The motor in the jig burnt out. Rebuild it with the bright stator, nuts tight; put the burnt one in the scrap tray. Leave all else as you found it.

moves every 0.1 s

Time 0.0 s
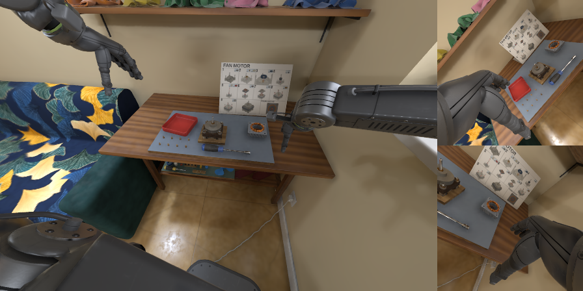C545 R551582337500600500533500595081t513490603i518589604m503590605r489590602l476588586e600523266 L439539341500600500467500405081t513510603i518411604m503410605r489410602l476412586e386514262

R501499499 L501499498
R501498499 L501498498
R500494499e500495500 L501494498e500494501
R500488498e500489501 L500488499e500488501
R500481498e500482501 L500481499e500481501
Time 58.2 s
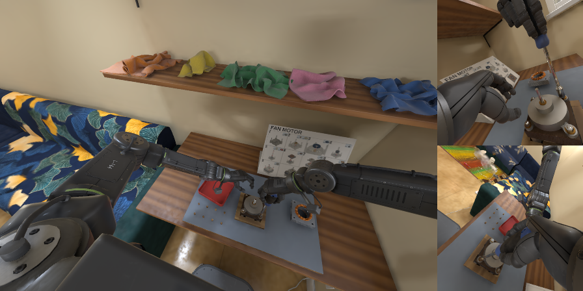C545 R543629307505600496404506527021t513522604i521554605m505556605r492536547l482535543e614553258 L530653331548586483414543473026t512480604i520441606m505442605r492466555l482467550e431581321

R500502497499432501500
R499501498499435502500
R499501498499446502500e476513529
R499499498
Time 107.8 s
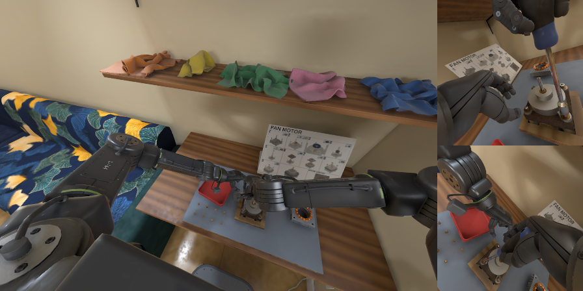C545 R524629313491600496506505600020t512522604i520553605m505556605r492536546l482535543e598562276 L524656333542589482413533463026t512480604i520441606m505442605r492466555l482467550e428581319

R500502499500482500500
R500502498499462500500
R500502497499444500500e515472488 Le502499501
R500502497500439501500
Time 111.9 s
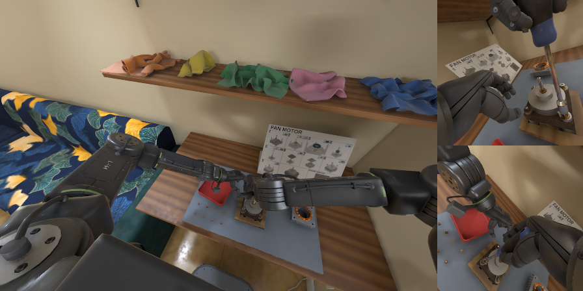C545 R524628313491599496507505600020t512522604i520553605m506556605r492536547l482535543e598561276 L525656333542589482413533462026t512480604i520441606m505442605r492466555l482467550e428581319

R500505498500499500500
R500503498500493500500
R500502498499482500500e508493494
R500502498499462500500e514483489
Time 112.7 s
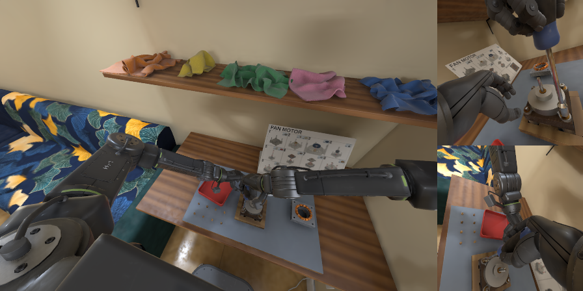C545 R524629312497599490443507582020t512523604i520553605m506557605r492536546l482535543e601549274 L525656333542589482413533463026t512480604i520441606m505442605r492466555l482467550e428581320

R502502498500456501500e476458512
R502502501500461501500e487484508
R501502501500464501500e506520499
R501502499500465501500e516545494
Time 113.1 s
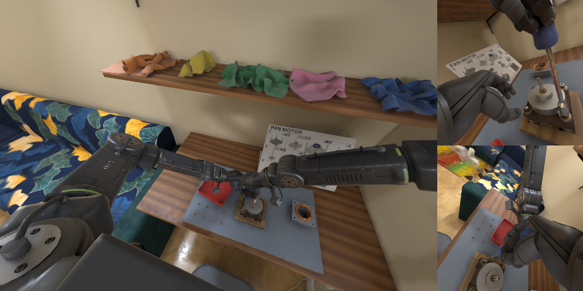C545 R525629312502599490413507548020t513522604i520553605m506556605r492536546l482535543e598542276 L525656333542589482413533463026t512480604i520441606m505442605r492466555l482467550e428581320

R502502497500464501500
R503502497500454501500
R502502497499441501500
R500502497499437501500e476533518
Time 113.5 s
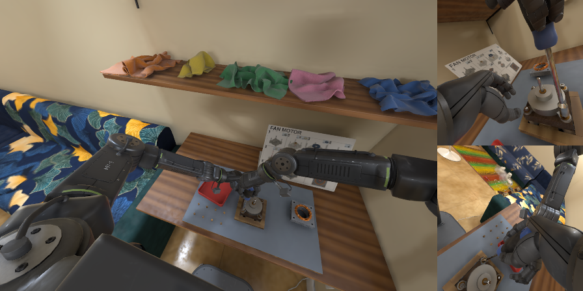C545 R525630312507599492400507502020t513522604i520553605m506556605r492536546l482535543e599557276 L524656333542589482413533463026t512480604i520441606m505442605r492466555l482467550e428581320

R500502498499443501500
R500500498499463501500
R500497498500485501500
R500496498500506500500
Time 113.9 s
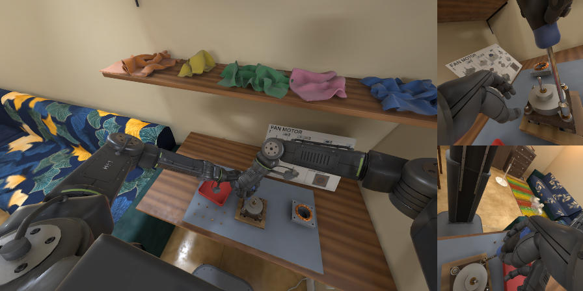C545 R525629312509599495411506455020t513522604i520553605m506556605r492536546l482535543e593561279 L525656333542589482413533462026t512480604i520441606m505442605r492466555l482467550e428581319

R500496498500520500500e511493493
R500497499500538500500e518488487
R499498499500554500500
R499498500500560501500
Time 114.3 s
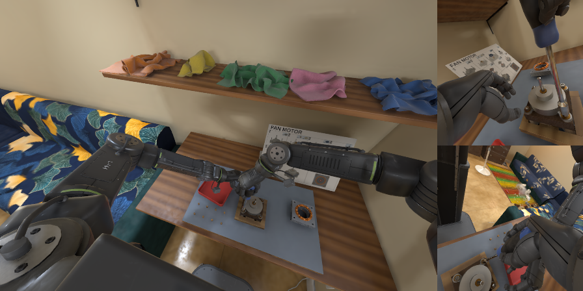C545 R525629312508599492401507488020t512522604i520553605m506556605r492536546l482535543e598558276 L524656333542589482413533462026t512480604i520441606m505442605r492466555l482467550e428581319

R499498500501556501500e509462491
R499498500501550501500
R499498498500547501500e498467498
R498498497500546502500e510502491
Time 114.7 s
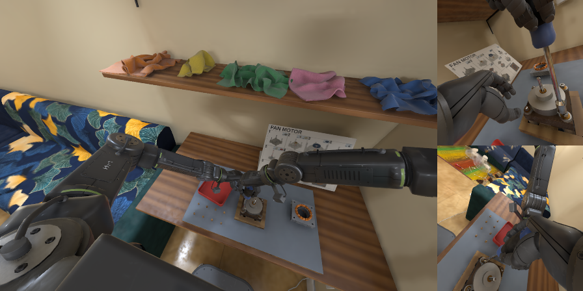C545 R525628312503599490412507546020t512522604i520553605m506556605r492536546l482535543e599545274 L524656333542589482413533463026t512480604i520441606m505442605r492466555l482467550e428581319

R498498498500548502500
R500499500501552501500
R501498503502561500500
R501498504502565500500
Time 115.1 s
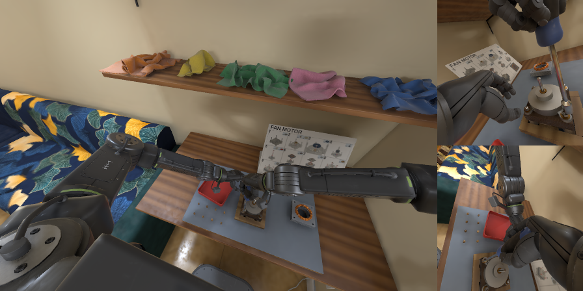C545 R524628312496599489450508586020t512522604i520553605m506556605r492536546l482535543e603555271 L524655333542589482413533463026t512480604i520441606m505442605r492466555l482467550e427581320

R500498503502559500500e484532512
R500499502502546500500
R500501500502527500500
R501503499
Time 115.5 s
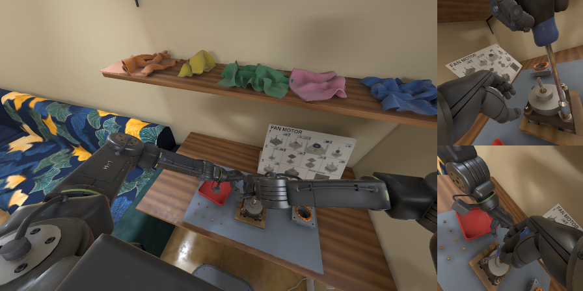C545 R524628313491599494500506600020t512522604i520553605m506556605r492536546l482535543e599564274 L525656333542589482413533462026t512480604i520441606m505442605r492466555l482467550e428581319

R501504499
R501504499500499499500
R500502499500491500500
R500502498500477500500
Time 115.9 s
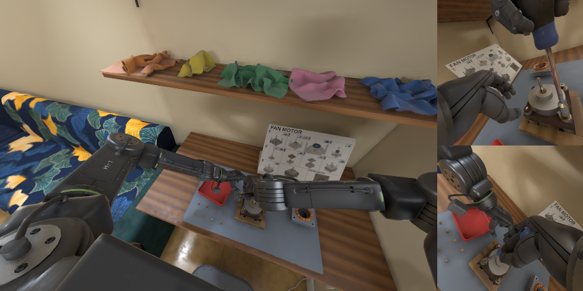C545 R524629313491599495504505600020t513522604i520553605m506556605r492536546l482535543e599565275 L525656333542589482413533463026t512480604i520441606m505442605r492466555l482467550e428581320

R500502497499455500500e515480488
R500503497499440499500
R501502497499436500500e506457496 Le502499501
R501502497500439501500
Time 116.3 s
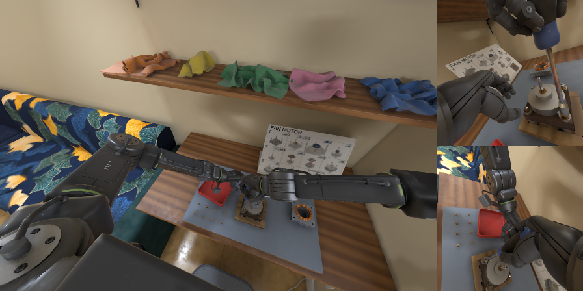C545 R524629312497599490451507587020t512523604i520553605m506557605r492536546l482535543e603556272 L525656333542589482413533463026t512480604i520441606m505442605r492466555l482467550e428581320

R502502498500445501500
R502502501500450501500e490485508
R501502502500453501500e501520501
R501502500500453502500
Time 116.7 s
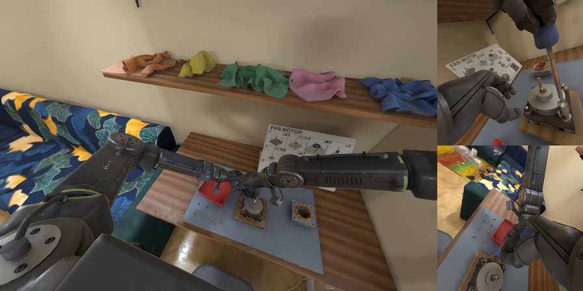C545 R525629312503599490411507545020t513522604i520553605m506556605r492536546l482535543e601548274 L525656333542589482413533462026t512480604i520441606m505442605r492466555l482467550e428581320

R502502498499444502500
R502502497499435501500
R500502497499435501500
R499501498499444502500e472518520
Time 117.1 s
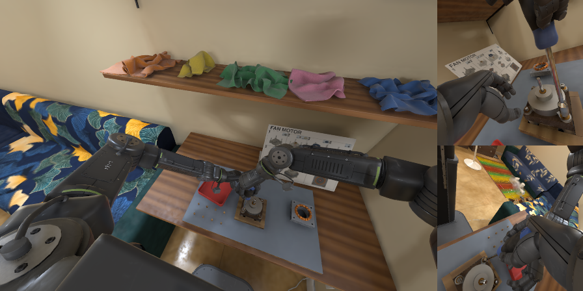C545 R525629312508599493402507482020t513522604i520553605m506556605r492536546l482535543e597561277 L524656333542589482413533462026t512480604i520441606m505442605r492466555l482467550e428581320

R499499498
R499497499500487501500
R500496498500507500500
R500496498500521500500
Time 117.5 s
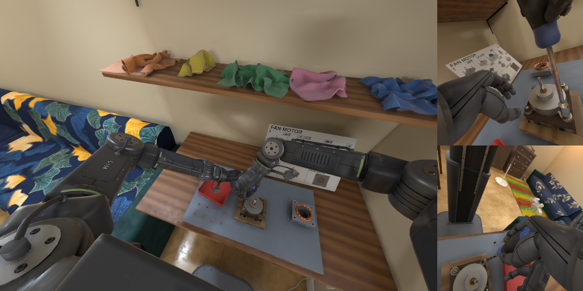C545 R525628312509599495410506457020t513522604i520553605m506556605r492536546l482535543e594562279 L525655333542589482413533462026t512480604i520441606m505442605r492466555l482467550e428581319

R500497499500540500500e522489484
R499498499501555500500
R499498500501560501500e520472484
R499498500501557501500
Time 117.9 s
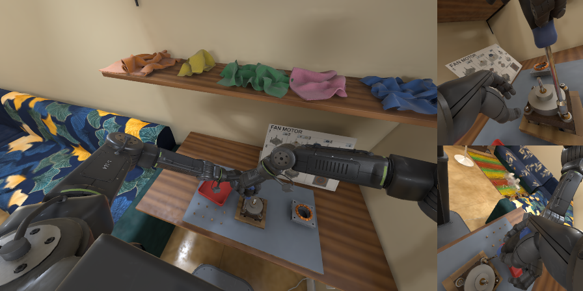C545 R525628312507599491401508508020t513522604i520553605m506556605r492536546l482535543e600556274 L524655333542589482413533462026t512480604i520441606m505442605r492466555l482467550e427580319

R498498500501552502500
R499498499500549502500e496465500
R498498498500547502500
R498498498500547502500
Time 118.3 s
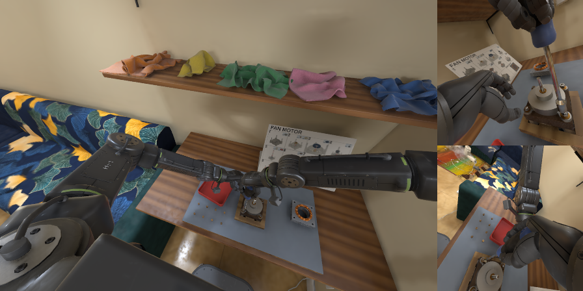C545 R525628312501599489420507560020t513522604i520553605m506556605r492536546l482535543e601546273 L525656333542589482413533463026t512480604i520441606m505442605r492466555l482467550e428581319

R499498499501552501500
R500498501501562501500e502545499
R501498503502564500500e491538508
R500498503502557500500e484525514
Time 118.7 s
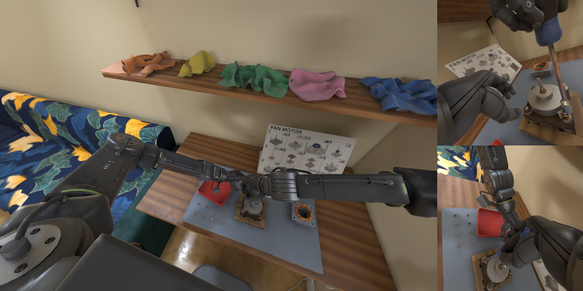C545 R524628312494599491471507595020t513522604i520553605m506556605r492536546l482535543e602558272 L524656333542589482413533463026t512480604i520441606m505442605r492466555l482467550e427581320

R500498502502542500500e482511515
hold
R500499499501511500500
hold
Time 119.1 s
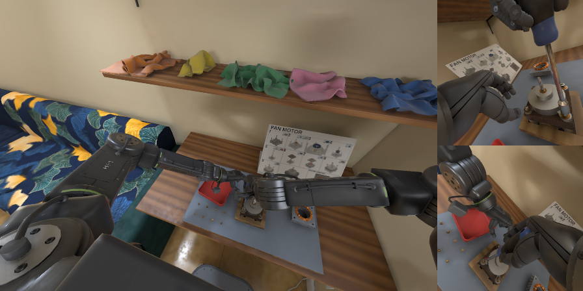C545 R524628313491599495506506600020t513522604i520553605m506556605r492536546l482535543e598561275 L525656333542589482413533462026t512480604i520441606m505442605r492466555l482467550e428581319

hold
hold
R500501499
R501502500
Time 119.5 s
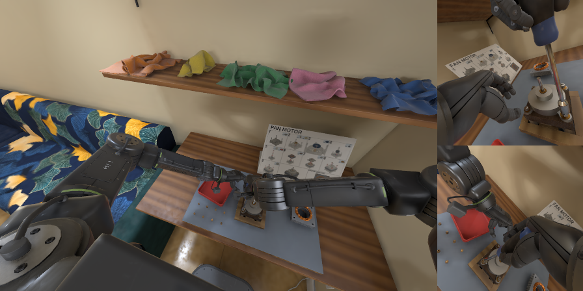C545 R524628313490599495507505600020t513522604i520553605m506556605r492536546l482535543e598561276 L524656333542589482413533463026t512480604i520441606m505442605r492466555l482467550e428581320

R501503500
R501504499500499500500
R500503498500492500500
R500502498500482500500
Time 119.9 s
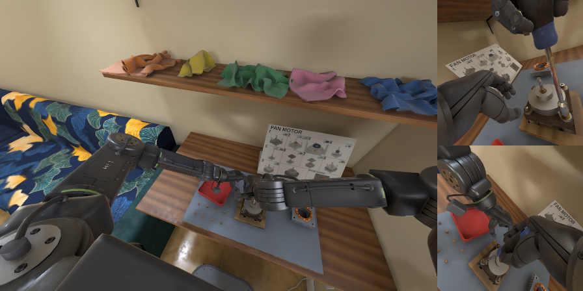C545 R524629313491599495505505600020t513522604i520553605m506556605r492536546l482535543e598561275 L524656333542589482413533462026t512480604i520441606m505442605r492466555l482467550e428581320

R500502498500462500500e512482490
R500502497500445500500
R500502497500440500500
R501502497500445501500
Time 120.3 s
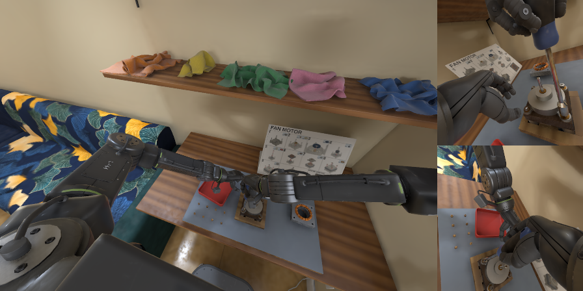C545 R524629313495600491457506590020t513522604i520553605m506556605r492536546l482535543e602554273 L525656333542589482413533463026t512480604i520441606m505442605r492466555l482467550e428581320

R501502497499452501500e481451510
R501501498500457501500e477456512
R502501501500461500500e487483508
R501501501501464501500e505520499
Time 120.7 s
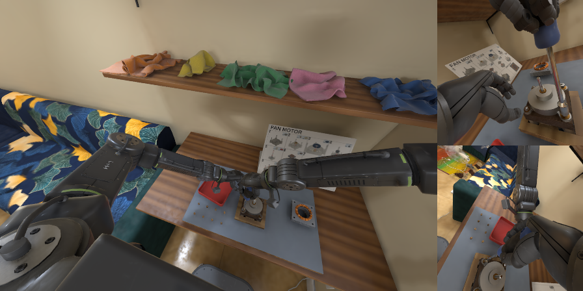C545 R525629312501599490418506557020t512522604i520553605m506556605r492536546l482535543e597541275 L525656333542589482413533463026t512480604i520441606m505442605r492466555l482467550e428581320

R501501499500464501500e515544494
R501501497500463502500t499509498i500497499m499494498
R502502497499453501500
R502502497499441500500
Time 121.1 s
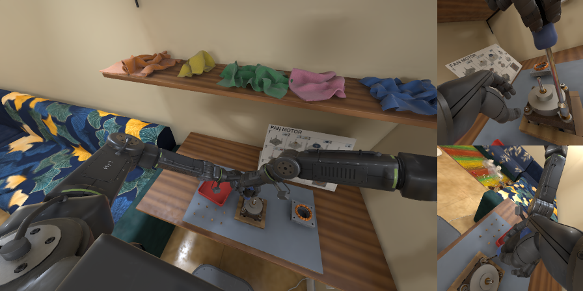C545 R525629312505599491402506519020t513522604i521553605m505556605r492536546l482535543e600554274 L524656333542589482413533462026t512480604i520441606m505442605r492466555l482467550e428581320

R501501497499437501500e475530519
R500501498499443501500
R500499498500463501500
R500497498500485501500
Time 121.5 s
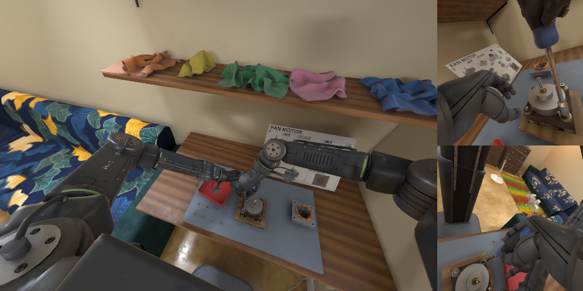C545 R525629312509599494409506458020t513522604i521553605m505556605r492536546l482535543e594561279 L525656333542589482413533462026t512480604i520441606m505442605r492466555l482467550e428581320

R500496498500506501500
R499496498500520500500
R499496499500538500500e518488487
R499498499501554500500e523478483 Le501501500
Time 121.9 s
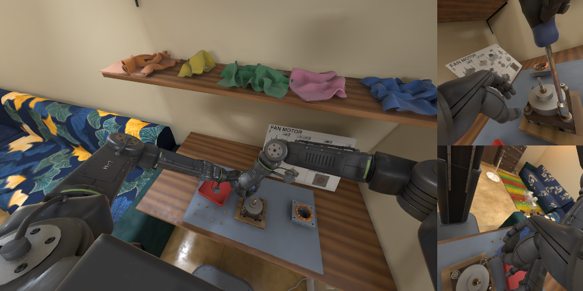C545 R525628312508599493404506472020t512522604i521553605m505556605r492536547l482535543e596560277 L524656333542589482413533462026t512480604i520441606m505442605r492466555l482467550e428581319

R500498500501560500500
R499499499501557501500
R499497500501552502500
R498498498500548502500e500473497
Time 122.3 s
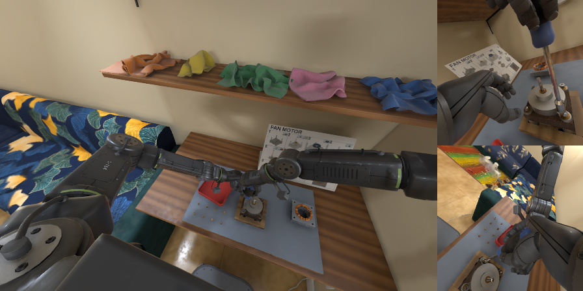C545 R525628312504599491407507536020t512522604i521553605m505556605r492536547l482535543e600549274 L524656333542589482413533463026t512480604i520441606m505442605r492466555l482467550e427581319

R498498498499547502500e509507492
R498498498500547502500e518538487
R500498501501553501500
R502498503502562500500
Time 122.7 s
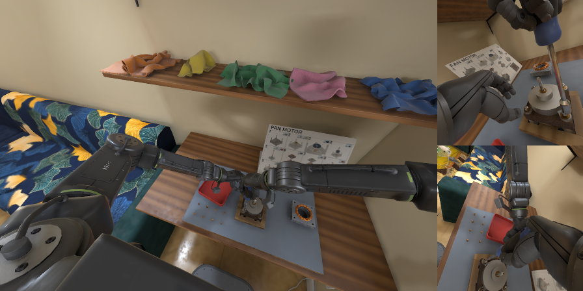C545 R524628312497599489437507578020t512522604i521553605m505556605r492536547l482535543e604554270 L524655333542589482413533463026t512480604i520441606m505442605r492466555l482467550e427581319

R501498504502565500500
R500498503502559500500
R500499502502544500500
R500501500502526500500
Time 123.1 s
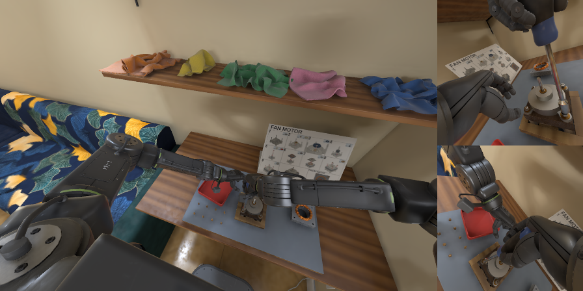C545 R524627313491599494497506600020t512522604i521553605m505556605r492536547l482535543e601566272 L525655333542589482413533462026t512480604i520441606m505442605r492466555l482467550e427581319

R501503499
R501504498
R501504498500497499500e500498500
R500502498500489499500e504495497
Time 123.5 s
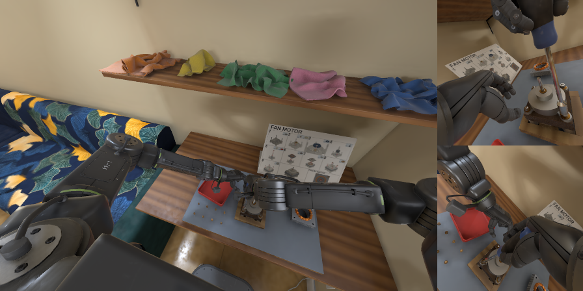C545 R524628313491599496507505600020t512522604i521552605m505556605r492536546l482535543e599568273 L524655333542589482413533462026t512480604i520441606m505442605r492466555l482467550e427581319

R500502498499474499500
R499502498499454500500e517477488
R500502497499439500500
R501502496499435500500
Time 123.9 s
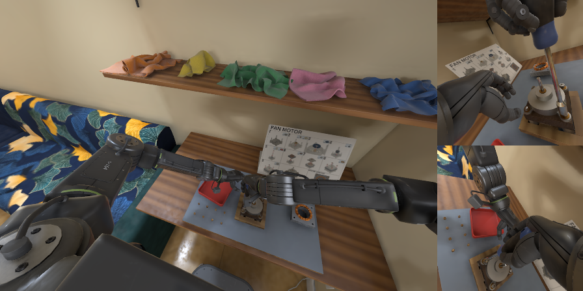C545 R524629313495600492466506594020t512522604i521552605m505556605r492536546l482535543e603562271 L525656333542589482413533463026t512480604i520441606m505442605r492466555l482467550e428581320

R502502497499437501500
R502502499500441501500
R502502501500445501500m500492497e492491508 Le501499501
R501502501500447502500
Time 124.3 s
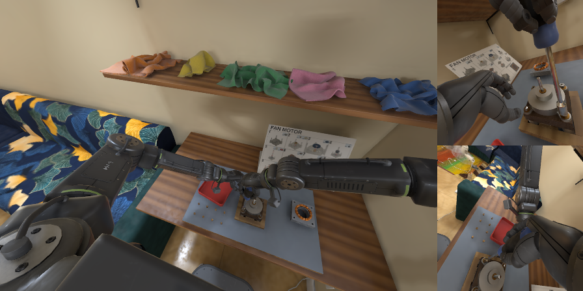C545 R525629312502599490414507551019t512523604i521552605m505557605r492536546l482535543e602551273 L525656333542589482413533462026t512480604i520441606m505442605r492466555l482467550e428581320

R501502499500441501500
R501502498499433502500
R501501497499433502500e474529520
R500501498499440502500
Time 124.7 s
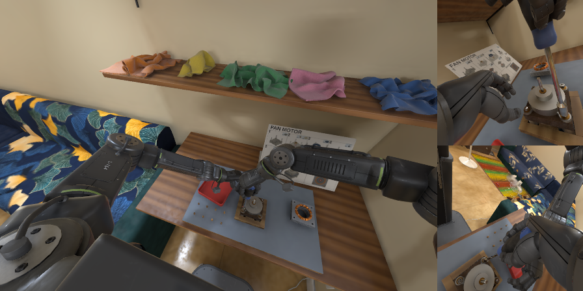C545 R525629312508599493401507486019t513523604i521552605m505557605r492536546l482535543e598561276 L524656333542589482413533463026t512480604i520441606m505442605r492466555l482467550e428581320

R500499498499461501500
R499497498500483501500
R500496498500504500500
R500496498500518500500e510494493
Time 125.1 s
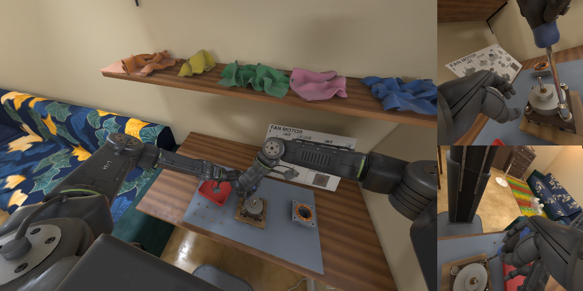C545 R525628311509599495410506457020t512522604i521552605m505556605r492536546l482535543e594562279 L525655333542589482413533462026t512480604i520441606m505442605r492466555l482467550e428581319

R500496499500536500500e517489488
R499498500501553500500e524480482
R499498500501561501500
R499498500501560501500
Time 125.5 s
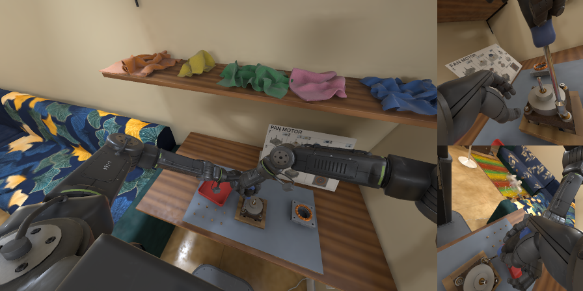C545 R525628312507599491400507505020t512522604i521552605m505556605r492536546l482535543e600557274 L524656333542589482413533463026t512480604i520441606m505442605r492466555l482467550e427581319

R499498500501555502500e503461495
R498498499500551502500
R498498498500549502500
R498498498500549502500
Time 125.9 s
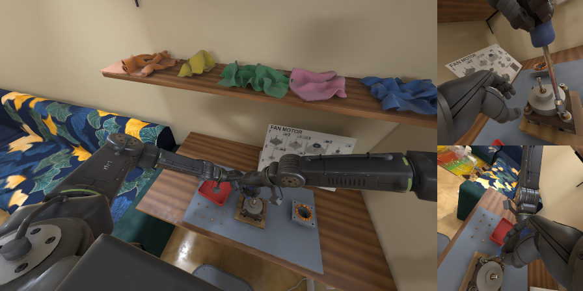C545 R525628312501599489420507560020t512522604i521552605m505556605r492536546l482535543e601547273 L525655333542589482413533462026t512480604i520441606m505442605r492466555l482467550e428581319

R499498500501555501500
R500498502502564501500
R501498503502564501500e490538508
R500497503502556501500e483524514
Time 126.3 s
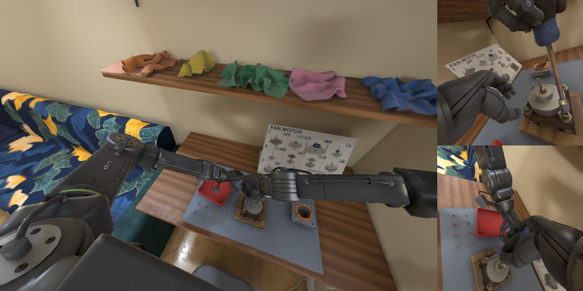C545 R524628312493599491473507596020t512522604i521552605m505556605r492536546l482535543e602558272 L524655333542589482413533463026t512480604i520441606m505442605r492466555l482467550e427581320

R500498502502540500500
hold
hold
hold
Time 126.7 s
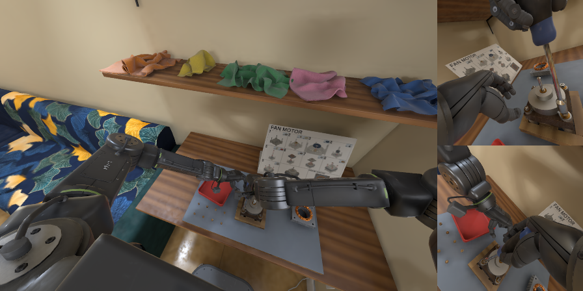C545 R524627313491599495507505600020t512522604i521552605m505556605r492536546l482535543e599562275 L525656333542589482413533462026t512480604i520441606m505442605r492466555l482467550e428581319

hold
hold
R499500498
R499501498500500501500e498498501
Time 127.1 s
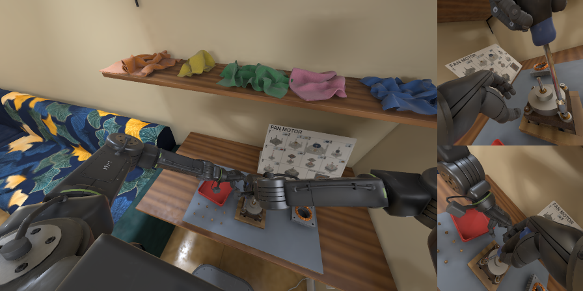C545 R524627313491599495507505600020t512522604i521552605m505556605r492536546l482535543e598562275 L524655333542589482413533462026t512480604i520441606m505442605r492466555l482467550e427581319

R499503498
R500504498500499501500
R500503498500492500500
R500502498499482500500
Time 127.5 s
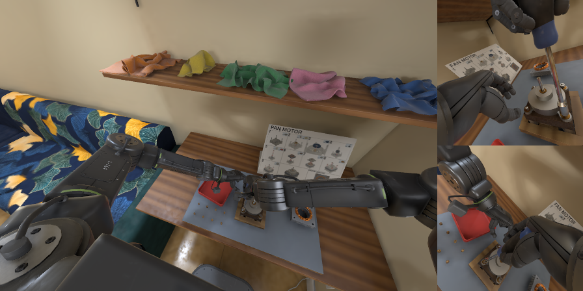C545 R524629313490599495506505600019t512522604i520552605m505556605r492536546l482535543e598562275 L525656333542589482413533462026t512480604i520441606m505442605r492466555l482467550e428581319

R500502498499462500500
R500502497499445500500e514472489
R501502496500439500500
R501501496500442501500
